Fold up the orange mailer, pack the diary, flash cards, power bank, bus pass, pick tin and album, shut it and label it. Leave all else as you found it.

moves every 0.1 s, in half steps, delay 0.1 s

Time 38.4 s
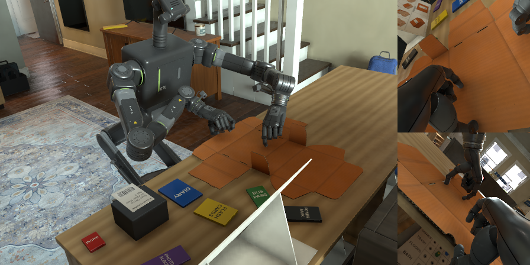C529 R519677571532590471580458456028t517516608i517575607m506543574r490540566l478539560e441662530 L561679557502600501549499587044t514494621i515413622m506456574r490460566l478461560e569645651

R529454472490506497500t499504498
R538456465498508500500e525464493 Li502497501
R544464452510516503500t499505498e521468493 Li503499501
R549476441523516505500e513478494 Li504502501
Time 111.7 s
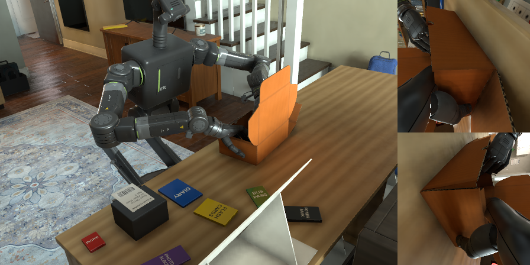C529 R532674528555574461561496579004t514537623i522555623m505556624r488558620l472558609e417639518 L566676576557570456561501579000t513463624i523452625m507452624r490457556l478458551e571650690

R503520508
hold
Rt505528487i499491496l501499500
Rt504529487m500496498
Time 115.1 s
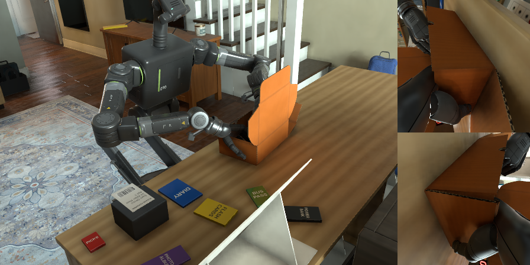C529 R535675529556567451562506578020t516527624i521563625m504561624r488560622l472562610e419639518 L567676576557570456561501580000t513463624i523452625m507451624r490457556l478458551e571650690

R502504498
Rt502510498
L500506500
Rt500508498
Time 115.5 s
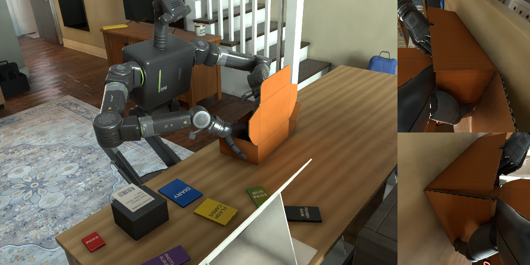C529 R535675529554569452562506578016t516530624i521562624m504560624r488559622l472561610e420639518 L567676576556570456561501580000t514463624i524452625m507451624r490457556l478458551e571650690

Rt499506498i500499500
R494506501503498496500t499511497i500496499m500499500
R488504500513498494500t500521492i500491497m500496498
R484502498522500497500t501530488i499487495m500494497
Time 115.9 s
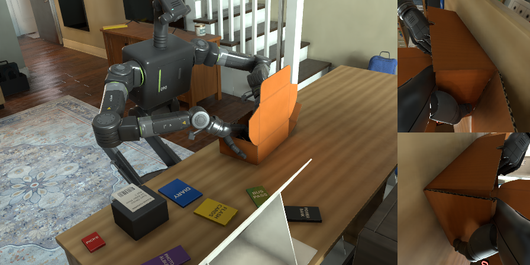C529 R534675529556569454562503579015t516530624i521560624m504559624r488559622l472561610e418639518 L567676576556570456561501580000t514463624i524452625m507451624r490457556l478458551e571650690

R486500500527500505500t502529488
R490502503528496510500t503528488i499492497m500495498r500498500l500498500
R495500505526496515500t503525489i500492498m500495499r500497500l500497500
R495500505522496513500m500493498
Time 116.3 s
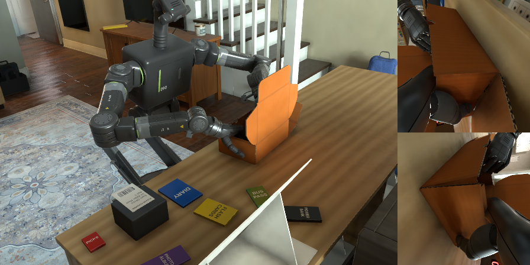C529 R532675529550580467562493578004t515538622i520557623m504557623r488558622l472559610e418638518 L567676576557570456561501580000t514463624i524452625m507451624r490457556l478458551e571650690

R496502503513498508500i500489496m500491498r500495498l500498500
Rt503525489i499488495r500495498l501497499
Rm501491497
R500506500498502498500
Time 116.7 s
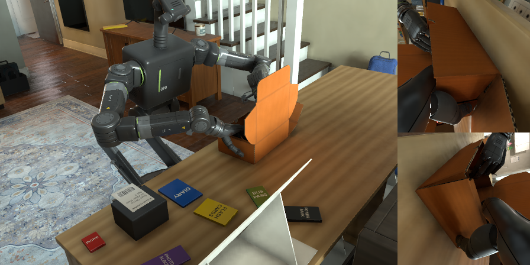C529 R532674530548583473561491579004t515537623i520556623m504556624r487557622l472558609e419638518 L567676576556570456561501580000t514463624i524452625m507451624r490457556l478458551e571650690

R498510500490502489500
R498514500483502482500e480502501 Lt504468485
R498520500481502480500
R500524500483502482500
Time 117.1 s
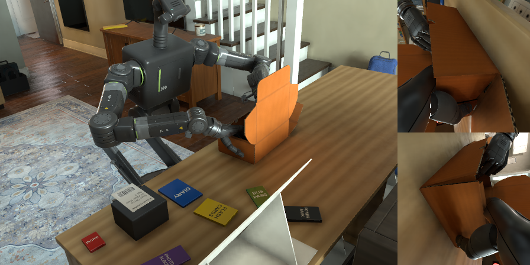C529 R532675530554577466561492579004t515537623i520555623m505556624r487557622l472558609e417639518 L567676576557570456561501580000t514463624i524452625m507451624r490457556l478458551e571650690

R502530498488502483500m500491496l499499500
R500536498490500487500t503528487m500493497r501496498l500498500
R499536496490500489500
hold
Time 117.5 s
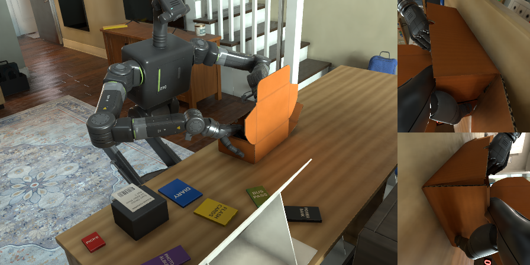C529 R532674530558572462562491578004t517536623i520555623m505555624r488556622l472557610e415639518 L567676576557570456561501580000t514463624i524452625m507451624r490457556l478458551e571650690

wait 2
R501538496t502527488i500490496l500497499
R501542496490498489500t502525489i500491497m500494497r500497499
R503544494t502524490i501492497
R503546492489498489500
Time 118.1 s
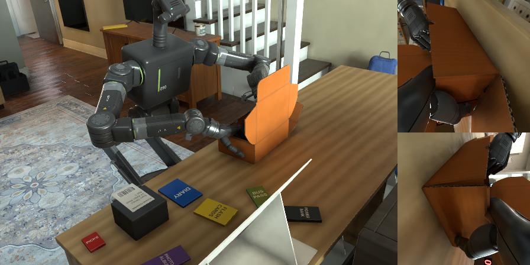C529 R532674530558572462562491578004t516536623i520554623m505555624r488556621l472557609e415639518 L567676576557570456561501580000t514463624i524452625m507451624r490457556l478458551e571650690

R505550491t502523491i500493497m500495498
R505552491488500487500 Lt503468485
Rt501522491i499494498
Rm500496498
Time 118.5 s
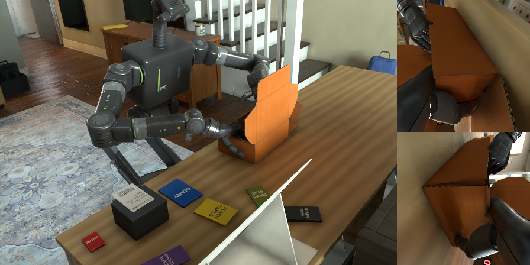C529 R533674530558572461562491578004t517535623i521554623m504555624r488556621l472557609e415640518 L566676576557570456561501580000t513463624i524452625m507451624r490457556l478458551e571650690

R505552489489498489500
hold
Rt501522492
hold
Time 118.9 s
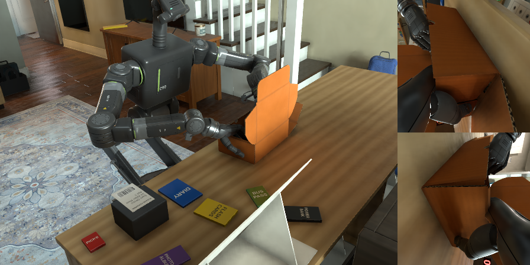C529 R533674530558572461562491578004t517535623i521554623m504555624r488556621l472557609e415640518 L566676576557570456561501580000t513463624i524452625m507451624r490457556l478458551e571650690

hold
R501552492486504488500t501519493i500496498m500497498
R497552494484508484500t500516495i500498499m500498499r500498499
Rt500514495l500498500
R499552492486502486500t500514496i500499500m500498499
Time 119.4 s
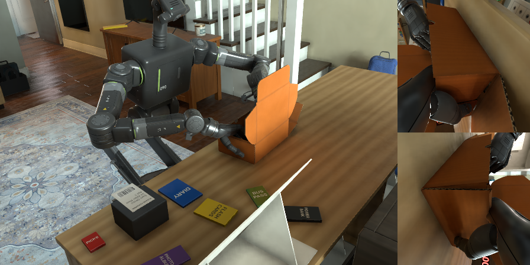C529 R533674530558570458565492576005t516534624i521554623m504555624r487556621l472557609e415640518 L566676576557570456561501580000t513463624i524452625m507451624r490457556l478458551e571650690

Rt500513496
R499552492488500487500t500512496m500499499r500499500l500499499
Ri499500500
Rt500512497
Rm500499500r500498499
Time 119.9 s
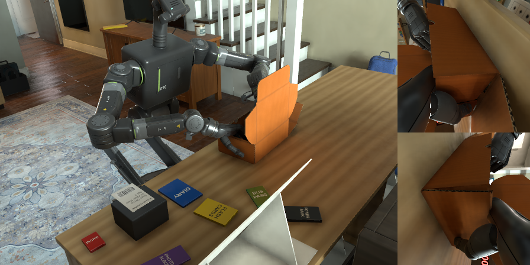C529 R533674530558570458566492575006t516534624i520555624m504555624r487556622l472557609e414641518 L566676576557570456561501580000t513463624i524452625m507451624r490457556l478458551e571650690

Ri501500500
Rt500511497
R497546492487498490500
R497538494485498492500t500510497i500501500
R497530496483498496500t500509497
R498522500481500496500
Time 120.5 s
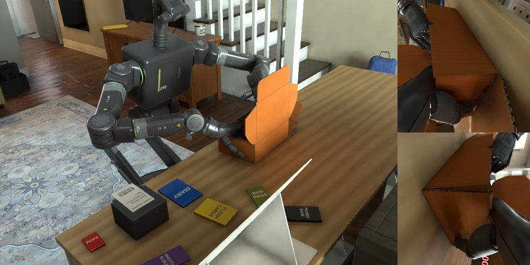C529 R532674530557570456565494576007t516534624i521555624m504555625r487556622l472557609e415641518 L566676576556570456561501580000t513463624i524452625m507451624r490457556l478458551e571650690

R498518500483500496500
R498516500t500508498
R498522500489498491500
R500530500483498492500r501499500e496510503
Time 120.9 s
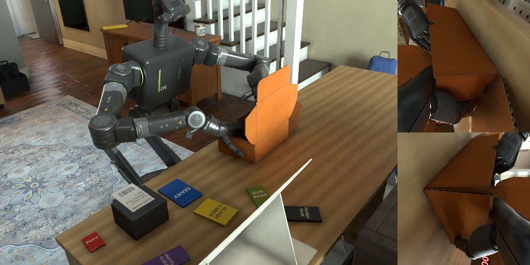C529 R532674530555569453565500576007t516534624i521556624m504556625r487555621l472556609e416641518 L566676576556570456561501580000t513463624i524452625m507451624r490457556l478458551e571650690

R502538498479498495500e498512502
R504546497479498493500e499524504
R501548494e493532507
R501548492489498491500
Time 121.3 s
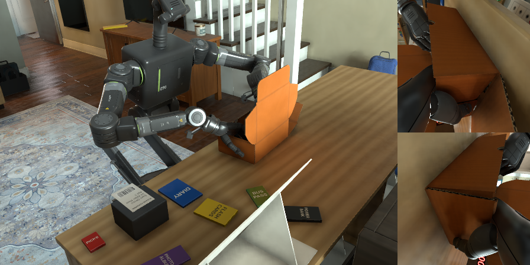C529 R533674531555565448565505576009t517531625i521556624m504555624r488555621l472556609e417640518 L566676576557570456561501580000t513463624i524452625m507451624r490457556l478458551e571650690

Lt502469485
Rm500501500
hold
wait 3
R498546488494498485500t501518494i500497499m500498499r500499499
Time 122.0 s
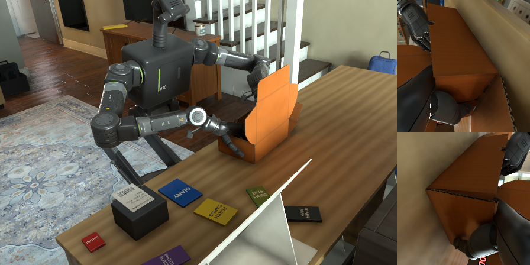C529 R533675531554566448565506575009t516531625i521556624m504555624r488555621l472556609e418640518 L566676576557570456561501580000t513463624i524452625m507451624r490457556l478458551e571650690

R498546486498498482500t502528489i499491497m500495498r500498499
R496548484502498482500t503532486i499490496m500494497r500497499l501499500
R496548484502496482500t503532486i499491496m500495498r500498500
Rt503532486
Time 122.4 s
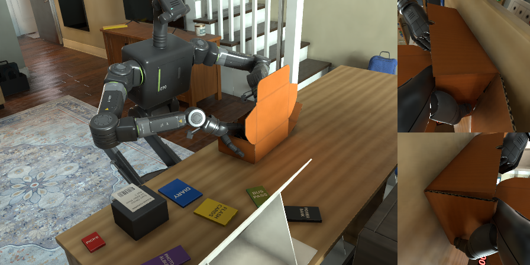C529 R533674531555567449567501574004t516533624i520552623m504552623r488553620l473555609e417641518 L566676576557570456561501580000t513463624i524452625m507451624r490457556l478458551e571650690

R498548484496494484500r500498499
hold
Rm501496498
hold
hold
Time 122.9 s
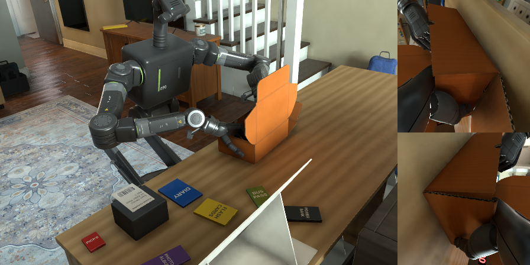C529 R533674531555567450568500573004t516533624i520552623m504553623r488553621l473555609e416641518 L566675576557569456561501580000t513463624i524452625m507451624r490457556l478458551e571650690

R498548486485490492500t503528488i501494497r500498500
R498548486478490499500t502526490i501495498m500497499r500499500
R498548486472490502500t502525491i500495498
R498548486472492502500t502523491i499495498r500498499
R498548486480494499500t501522492i500495498m500497499
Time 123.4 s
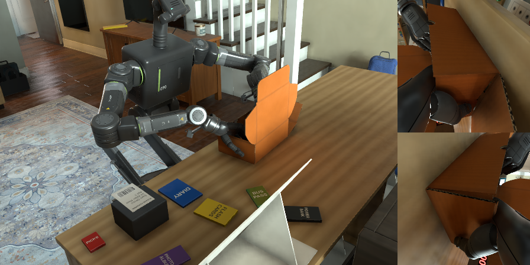C529 R533674530552565445566510575004t516535624i521554623m504553624r488553621l473555609e418640518 L566676576556570456561501580000t513463624i524452625m507451624r490457556l478458551e571650690

Rt501521492r500499500
Rt501520492m500498499
hold
Ri499495498r500499500
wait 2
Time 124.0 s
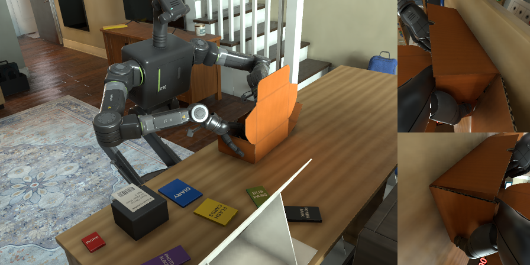C529 R533675530551564443564516575004t517535624i520555623m504553623r487552621l473555609e420639518 L566676576557570456561501580000t513463624i524452625m507451624r490457556l478458551e571650690

Rt497491500
Rt498491500
Rt498490500
Rt499488500
R496544484489500491500t500487500
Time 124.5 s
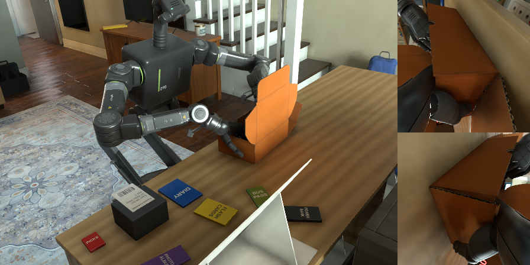C529 R533675531552564444563515576012t515525624i520553623m504552623r487551621l473555609e420639518 L566676576557570456560501580000t513463624i524452625m507451624r490457556l478458551e571650690

hold
R496544482
hold
hold
Rt500508501i501508503m500502503r500500501l499498500 L501504496t501476490i496511495m498509494
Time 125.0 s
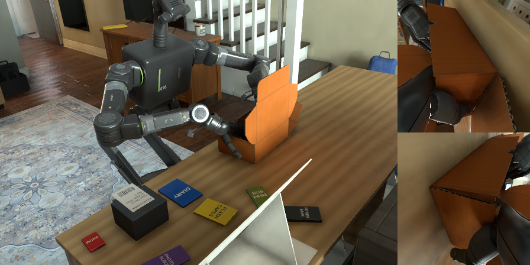C529 R533675531552564443563516576023t515514624i520552622m504551623r487551621l473555609e420639518 L567676576557570456561501580000t513463624i524452625m507451624r490457556l478458551e571650690

Rm500499503 L501500496t500492497i499504498m499503498
Rt500508500m500503501r500501500l499500500 L501498496t500501500i501500500m500499500
R496542484t501510499i500499500m500501499r500501500 L502494498t500501500i501499500
R494538487494500489500t501514497i500495498m500500498 L504486503506506503500t500501500i500498500m500498500
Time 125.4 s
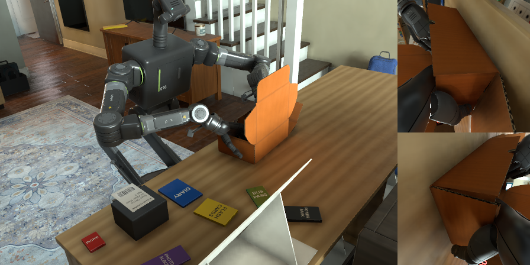C529 R533675530551564443563516576021t514520625i521560625m504553626r487551622l472553609e420639518 L567675576557570456561501580000t513465624i524451625m507450625r490457556l478458551e571650690

R495532491500500486500t501515497i500493498m500498499 L510472511509510509500t500502500i500498500m500498500
R495526493504500485500 L504454518510510513500t500505500i500492501m500493500r500501501l500501501
R496520497506500485500 L497440523509506519500t501510500i500488500m500487500r500500503l500500503
R494514499506500485500 L489428526507504525500t502513500i500484500m499483500r500501505l500501504
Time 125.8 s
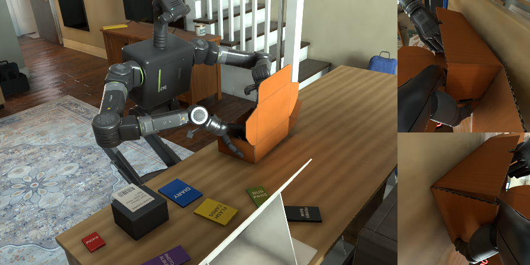C529 R532675530552566447564510576007t515531623i521554624m504552624r487552622l472554609e418640518 L567668579549575457565501576009t513469624i524445626m508445625r490457556l478458552e573643692

R494510501506500485500 L490424530506502533500t502513500i500483500m499483501r500503505l501502506
L503418538506502542500t501507500r500502505
R496510501 L516418542504504548500t500502500r500501504l500500502
L534430542504506542500t500499500l500500502
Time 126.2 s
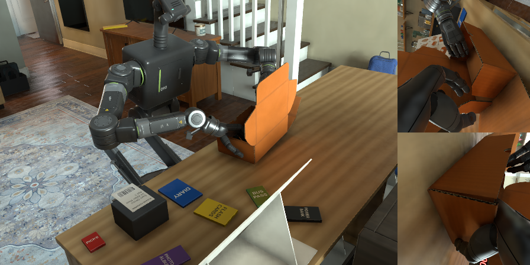C529 R532675530555567450565503576007t515531623i521554624m504553624r487552622l472554609e416641518 L566654584532585459565511575039t515482624i524428626m507427625r490460562l479460557e574638694

L543446537500506532500r500500502
Rt501505499m500498499 L533472522500504518500
L513492508r500500501l500501501
hold
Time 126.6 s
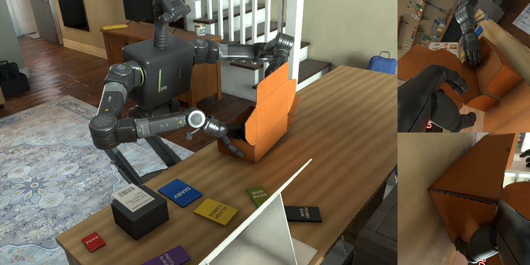C529 R533675530556566450565503576007t515531623i521554624m504553624r487552622l472554609e416641518 L572643591511590459563526573040t515481624i523426626m507426626r490460565l478460559e574635697

hold
hold
hold
hold
L500506498
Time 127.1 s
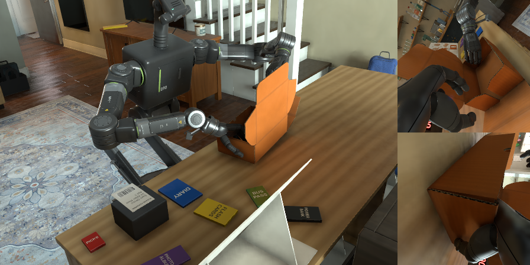C529 R532675530556566450565503576007t515531623i521554624m504553624r487552622l472554609e416641518 L573643591510591459563526573040t515481624i523426626m507426626r490460566l478461560e574635697

hold
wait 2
Li500499500
Lt500503501i500495501m500498500r500501501
Lt500513501i499486501m499490501r500503512l501501504
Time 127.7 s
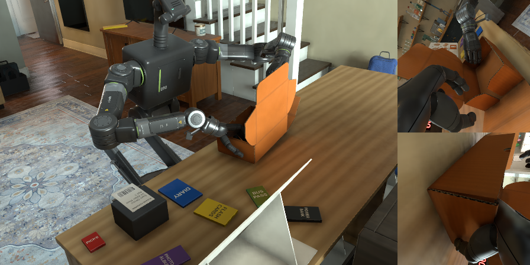C529 R532675530556566450565503576007t515531623i521554624m504553624r487552622l472554609e416641518 L573643591510591459563526573040t515481624i523426626m507425626r490460566l478461560e574635696

Rt500505498 Lt500523500i498475500m498480501r498488541l501500525
Lt500526498i498476498m498475500r496456553l497476545
Rt500505499 Lt500519498i498486498m498479499r497438541l492441539
Lt500510498i499493498m499487499r499451515l492437516
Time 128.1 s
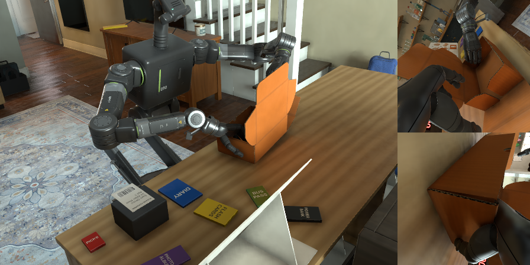C529 R532675530556566450565503576007t515531622i521554624m504552624r487552622l472554609e416641518 L573643591510591459563526573090t515506624i522399626m505402627r487436617l478451599e574636696

Lr501475501l496460496
Lm500498499r501487498l501488495
L500504502t500498501i500503501m500502500r500499499l501503501
R496514501494500499500 L515506518499498496500t500492501i500509501m500508500r500508499l500507503
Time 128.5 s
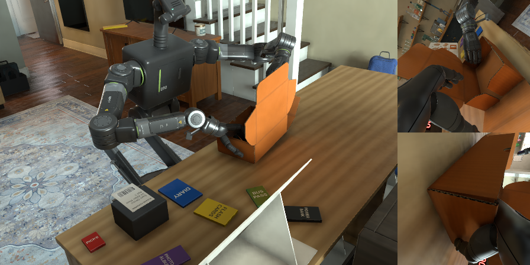C529 R532675531556566450565503576007t515531623i521554624m504552624r487552622l472554609e416641518 L573643591510591459563526573096t515512623i521395624m504394625r488396622l472398604e574636696

R498516502490500501500t499505499 L531510538501498494500t500489501i500512501m500512500r500510499l500507503
R498518502486500504500 L543514553501498492500t500487501i500511500m500511500r500510499l500506503e490486544
R498518502486500504500 L548516558501496490500i500510500m500511500r500511500l500508503
L548514558501496490500i500503500m500510500r500506500l500506502
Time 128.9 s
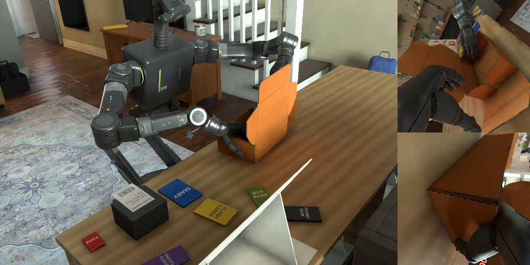C529 R533675531552566446565510576007t514531623i521554624m504552624r487552622l472554609e418640518 L581645601516590460563522574073t515497626i521410626m504408626r488410621l472409609e571634705

L546516556503498490500t500497499i500503500m500505500r500505500
L546516556503498490500t500501500i500498500m500500499
L548516556503496490500t500498500i500502500m500501500r500501500
L546514554501496490500t500501499i500500499m500502500
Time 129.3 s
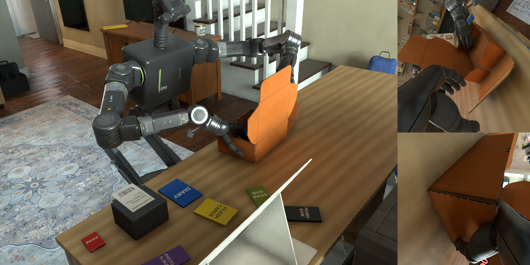C529 R533675531552566446565511575007t514531623i521554624m504552624r487552622l472554609e419640518 L591648612523589461563517576069t515496625i521412626m504413625r488415621l472412609e568633714

L539512549501498490500t500499499i500503499
Rt501506498 L524508531t500498500i500502500
Lt500497500m500501500
Lt500491500i500505500m500503500
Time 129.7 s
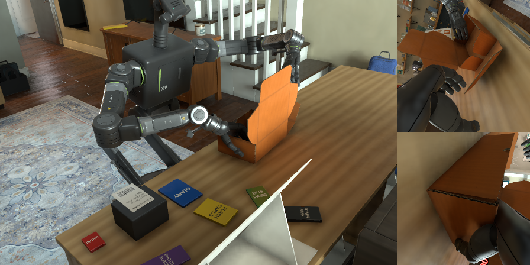C529 R533675531552566446565511576007t514531622i521554624m504552624r487552622l472554609e419640518 L597650619527588461563514576064t515494625i521415625m504415625r488414621l472412609e566632718

Rt500505499 Lt500499500i500501500m500501500
Lt500494500i500503500m500501500
Lt500502500i500498500m500499500
hold
L498498500m500499500
hold
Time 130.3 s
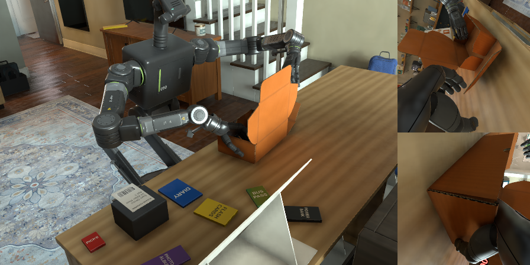C529 R533675531552566446565511576007t514531622i521554624m504552624r487552622l472554609e419640518 L597650619527588462563514577059t515490625i521416625m504416625r488414621l472412609e566632718

L498498498
hold
hold
hold
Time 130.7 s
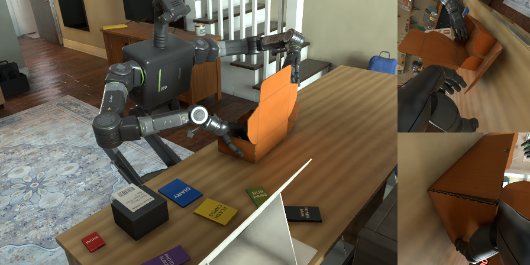C529 R533675531552566446565511576007t514531622i521554624m504552624r487552622l472554609e419640518 L597649619527588462563514577060t515491624i521416625m504416625r488414621l472412609e566632718

L503530504498500500500
L505558507492500503500
L503574504489498508500
L497566490485498510500
L482548472487500512500
